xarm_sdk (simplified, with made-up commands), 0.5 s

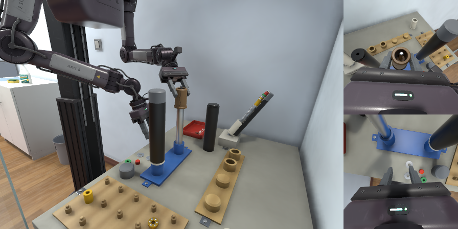R 346 -96 94, 37 0 -93, 0 -100 0, 45. L 464 -58 272, 53 -55 -65, -72 -69 0, 46. Base. Camera 617 -699 420, -27 90 -34, 96 29 3
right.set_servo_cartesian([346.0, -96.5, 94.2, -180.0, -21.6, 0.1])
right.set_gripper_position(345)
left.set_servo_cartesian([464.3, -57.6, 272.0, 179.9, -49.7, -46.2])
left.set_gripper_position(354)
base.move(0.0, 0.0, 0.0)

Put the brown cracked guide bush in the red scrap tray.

right.set_servo_cartesian([383.9, -72.0, 112.7, -180.4, -42.9, 1.5])
left.set_servo_cartesian([465.6, -51.6, 370.1, 179.9, -50.0, -45.8])
left.set_gripper_position(278)
base.move(-0.1, 0.0, 0.0)
